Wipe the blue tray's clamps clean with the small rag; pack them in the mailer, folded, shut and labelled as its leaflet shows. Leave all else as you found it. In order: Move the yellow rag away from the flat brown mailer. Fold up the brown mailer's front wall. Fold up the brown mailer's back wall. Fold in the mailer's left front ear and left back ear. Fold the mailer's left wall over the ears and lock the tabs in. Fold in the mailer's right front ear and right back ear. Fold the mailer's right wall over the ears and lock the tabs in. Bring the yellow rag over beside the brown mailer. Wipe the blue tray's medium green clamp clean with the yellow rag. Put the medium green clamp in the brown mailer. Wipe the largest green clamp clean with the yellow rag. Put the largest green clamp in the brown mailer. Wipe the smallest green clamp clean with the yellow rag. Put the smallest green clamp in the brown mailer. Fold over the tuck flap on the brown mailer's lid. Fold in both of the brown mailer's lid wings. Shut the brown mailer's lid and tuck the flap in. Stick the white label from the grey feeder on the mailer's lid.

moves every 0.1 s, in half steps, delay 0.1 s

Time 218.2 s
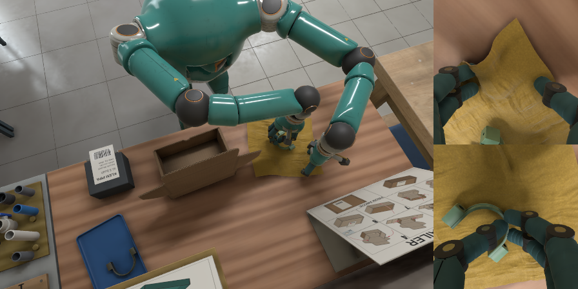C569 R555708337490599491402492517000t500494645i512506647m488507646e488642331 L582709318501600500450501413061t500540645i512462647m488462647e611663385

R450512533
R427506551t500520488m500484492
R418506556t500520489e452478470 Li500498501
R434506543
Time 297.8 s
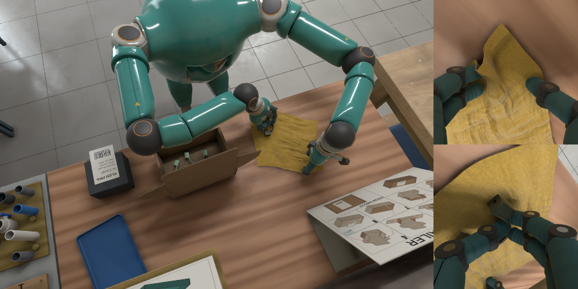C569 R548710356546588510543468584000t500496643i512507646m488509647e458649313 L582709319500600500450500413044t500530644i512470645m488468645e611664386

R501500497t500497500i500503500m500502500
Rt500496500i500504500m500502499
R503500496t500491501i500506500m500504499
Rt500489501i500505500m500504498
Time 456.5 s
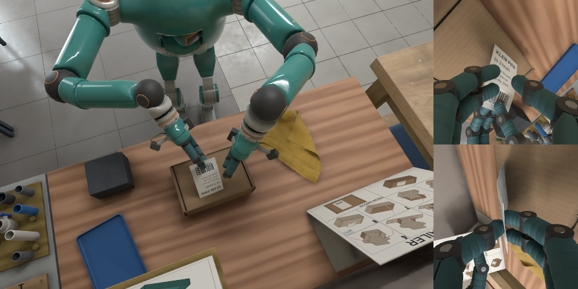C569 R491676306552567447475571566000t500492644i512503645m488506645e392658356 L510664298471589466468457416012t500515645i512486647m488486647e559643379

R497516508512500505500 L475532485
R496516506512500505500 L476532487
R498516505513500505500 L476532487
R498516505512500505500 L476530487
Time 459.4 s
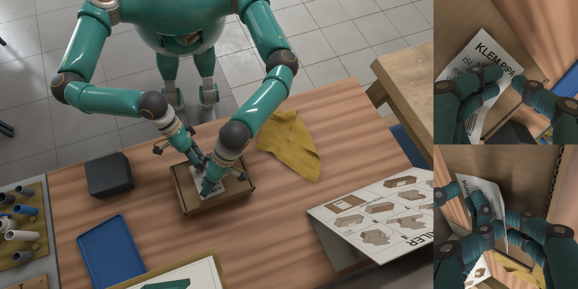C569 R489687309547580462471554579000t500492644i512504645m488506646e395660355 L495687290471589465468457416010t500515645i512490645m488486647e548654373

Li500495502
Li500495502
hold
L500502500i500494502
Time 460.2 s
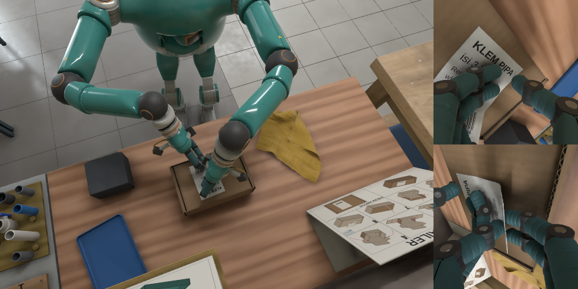C569 R490686308547580462471554579000t500491645i512505646m488506646e395660355 L495686290471589465468457416011t500515645i512488646m488486647e548654373

R503496492t500496500i500503500m500505500 L502510499i500493503
R503496492t500493500i500509500m500510500 L502512499i500492503
R499496498t500492501i500513500m500513501
R495496513i500513500m500513501 L501514497i500491504
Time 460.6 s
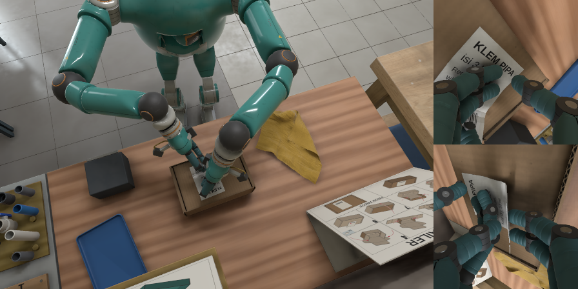C569 R490685307547580462471554579010t500485645i512512646m488512646e396660355 L495687290471589465468456416010t500515645i512489645m488486647e548654373

R490498525t500496500i500507500m500510500 Li500490504
R488498535i500501501m500507500 Li500489504
R485496538t500499500
R483494542 Li500487504
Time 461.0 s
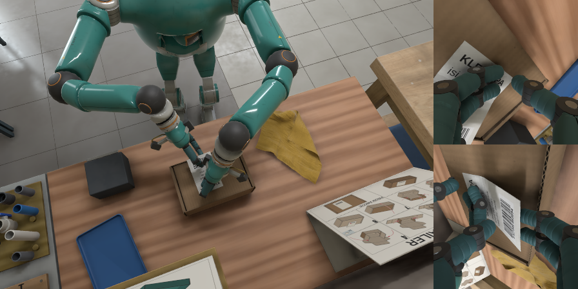C569 R488685313547580462471555579024t500480645i512520647m488522646e393660355 L495687290471589465468456416010t500515645i512489645m488487646e548654373

R475486539i500499500m500501500 L502510499i500486504
R459472534501502502500m500499500 L502506499i500486505
R446456517501504506500m500498500 L502494499i500485505
R443444492499506512500m500497500 L502480499500498500500i500485505
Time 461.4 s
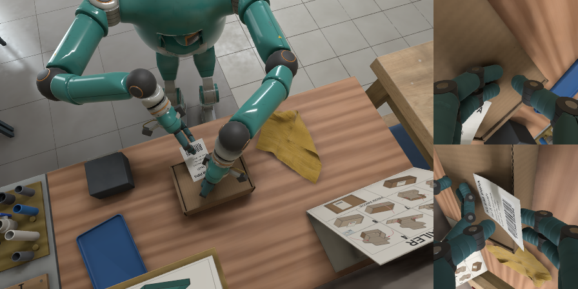C569 R480680321545580461471554579024t500480645i512519647m488524647e386658357 L495687290471589465468456416011t500515645i512488646m488486647e548654373

R445442474497506512500m500497500 L503474501502490499500i500487503
R444450467498508514500m500497500 L506480499500476496500i500495501
R441458466500508513500m500497500 L510492497501464493500i500507498
R441462466499508512500m500497500 L513502498503456492500i500510497
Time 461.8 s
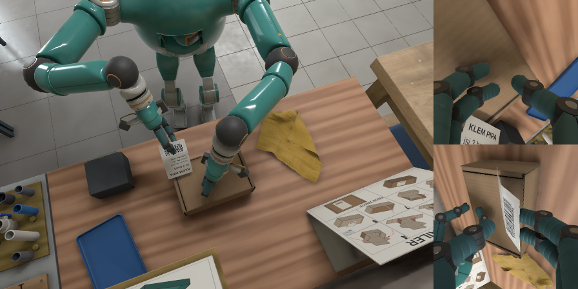C569 R468668315535584458470553580023t500480645i512519647m488521647e382650359 L496682289477590462477457412017t500515645i512475650m488486647e547651373

R444466467496506511500 L513504498503452492500i500509497
R444466467496506511500 L513504498502452490500
R442468468499508512500 L514506497502452490500
R442466468497508512500 L513506496500452491500
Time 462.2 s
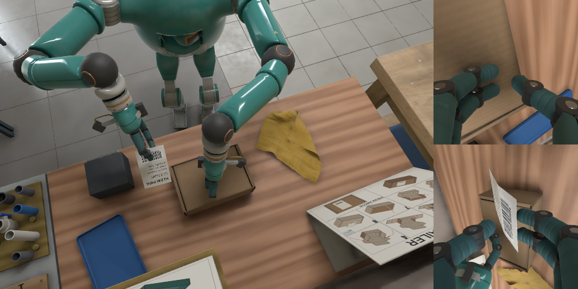C569 R455661308526586455470551580022t500480646i512519647m488518647e379644361 L500683289497591459507460409012t500515645i512485647m488486647e544648372

R450470471496506511500 L512508497501458493500i500501500
R463478478499504507500 L508510498502468495500
R476488487500504504500 L506516499500480496500
R490494494499502503500 L502522499501490497500
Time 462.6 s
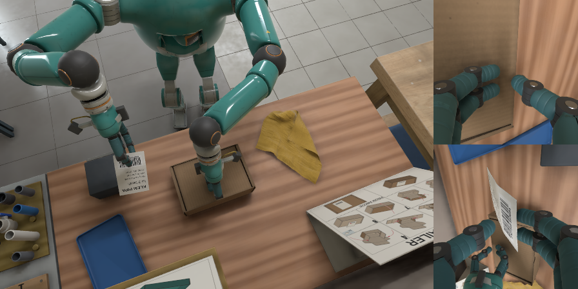C569 R445655303519587454470550581022t500480646i512519647m488518647e377640362 L502685288513591461531459414012t500515645i512486647m488486647e537647371

Rm500501500 L500520500
L500514500
L501512497500502500500
Li500496501m500496501
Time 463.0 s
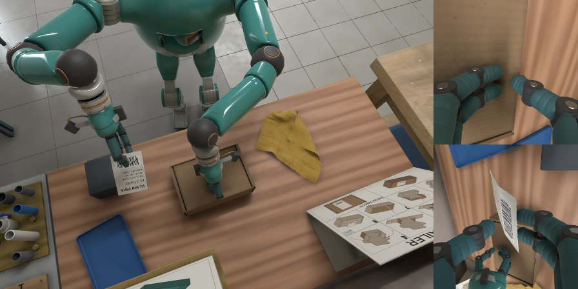C569 R444654302518587453470550581022t500480646i512519647m488519647e377640362 L502687289515591462533459415009t500515645i512489645m488489645e536648371

Li500496502m500496502
Li500495502m500495502
hold
R501502497 Li500494502m500494502
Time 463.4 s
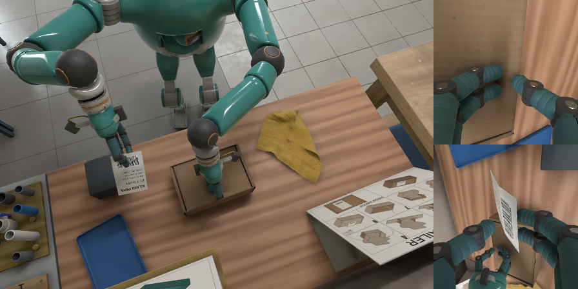C569 R444654302518587453470550581022t500480646i512519647m488519647e377640362 L503687289514591462533459415009t500515645i512488645m488488645e537648371

Li500494503m500494503
hold
Li500493503m500493503
Lm500493503
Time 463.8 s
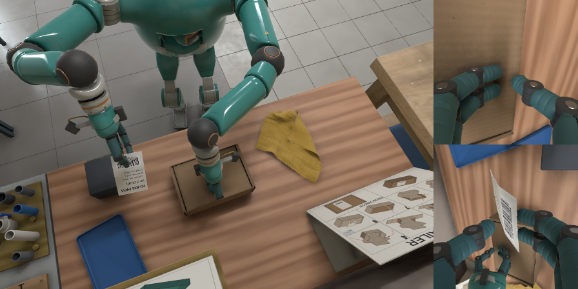C569 R444655302518587453470550581022t500480646i512519647m488519647e377640362 L503687288514591462533459415010t500515645i512488646m488488646e537648371

Li500493503
Rt500503500i500496500 L502510499i500492503m500492503
Rt500505500i500494500 L502494499
Rt500505500i500494500 L503474501i500492503m500492503
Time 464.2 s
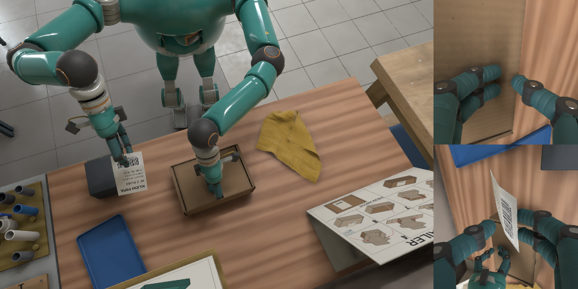C569 R444655302518587453470550581020t500481646i512517647m488519647e377640362 L503687288514591461532459415011t500515645i512487646m488487646e537648371

Rt500505500i500494500 L508458507499512503500
Rt500505500i500494500 L516450514498524505500i500503499m500503499
R500500500t500505500i500494500 L524452517498532505500i500505498m500505498
Rt500505500i500494499 L525456519499536507500i500505498m500505498
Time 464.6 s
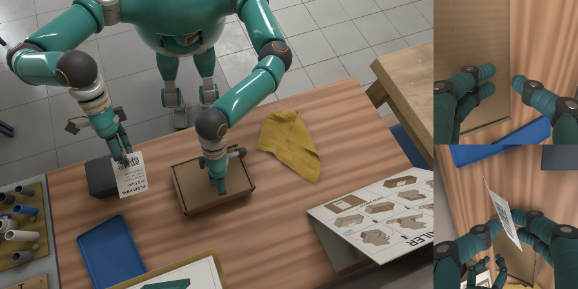C569 R444655302518587453470550581010t500488646i512510647m488519647e377640362 L505678291508591460523459412016t500515645i512482648m488482648e541644372

Rt500505500i500495499 L526458521499538507500
Rt500501500i500499500m500499500 L526456521499536507500
Rt500503498i500497499m500497499 L526456521499536507500
Rt500505497i500495498m500494499 L527458518499536507500
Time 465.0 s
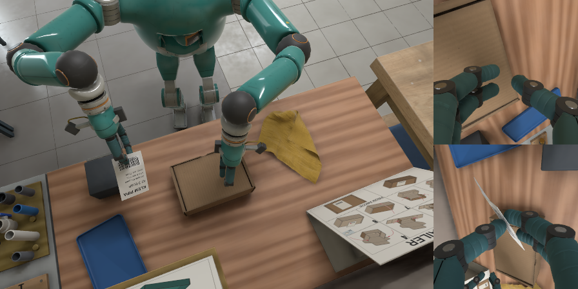C569 R444655302518587453470550581003t500492646i512506647m488519647e377640362 L510668295492591459500459409012t500515645i512485647m488485647e553642376

Rt500504498i500496498m500496499 L527458518501536506500
Rt500504498i500496498m500496499 L525458519501536506500
Rt500505498i500495498 L522460518499534507500
Rt500506498i500494498m500496499 L521466516498530505500
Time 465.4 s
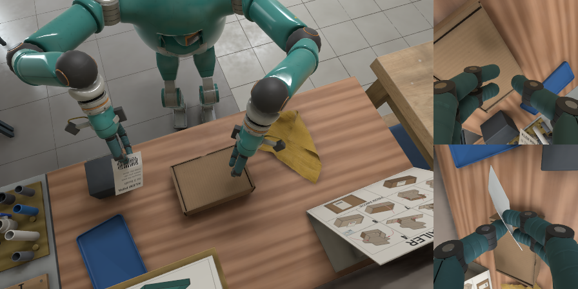C569 R444655302518587453470550581000t500494644i512504646m488515646e377640362 L515659299476590463477458412012t500515645i512485647m488486647e560640380

L513480509499518503500
Rt500506497 L504492503
Rt500507497i500493497
L500500500500500500500
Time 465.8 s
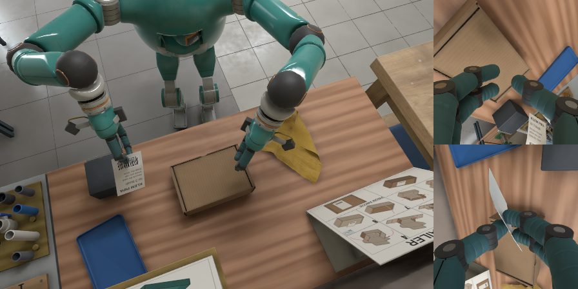C569 R444655302518587453470550581000t500494644i512505646m488514646e377640362 L518655301471589465468456416012t500515645i512485647m488486647e562639381

hold
Rm500496499
Ri500492497
hold
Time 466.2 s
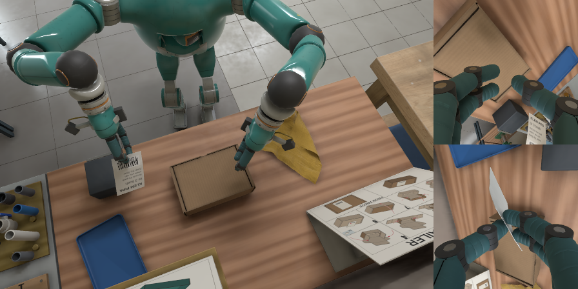C569 R444655302518587453470550581000t500495644i512505646m488514646e377640362 L518655301470589465468456416012t500515645i512485647m488486647e562639381

hold
R501498502
hold
hold
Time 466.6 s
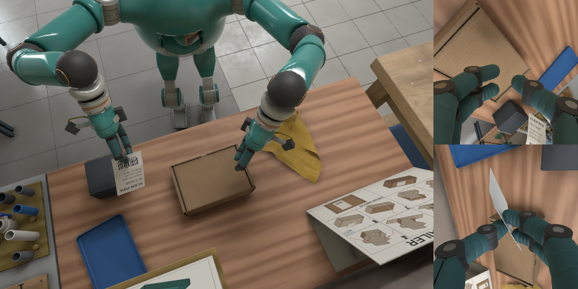C569 R444655302518587453470550581000t500495644i512504647m488514646e377640362 L518655301470589465468456416012t500515645i512485647m488486647e562639381

hold
Ri500506502m500496501
Ri500508503
Ri500509503
